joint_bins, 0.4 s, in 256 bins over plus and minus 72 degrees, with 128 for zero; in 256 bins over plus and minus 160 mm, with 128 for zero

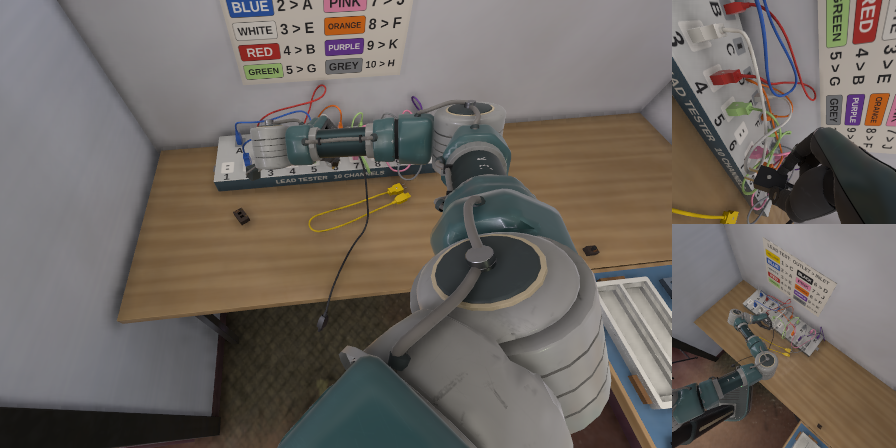R joints 51 58 -69 98 16 -107 59, 489 -433 159, -39 -58 -72, 79 -61 7, 3, tips 16 34 124, 17 60 125, 6 45 63, -10 43 56, -22 41 51. Torso joints 788. Base. Head -45 57. Camera 103 -54 696, 38 -38 -84, -71 -71 0

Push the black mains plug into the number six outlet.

131 118 128 96 124 147 119 0 128 128 128 128 128 128 128 128 128 128 128 128 128 128 128 128 128 128 128 128 128
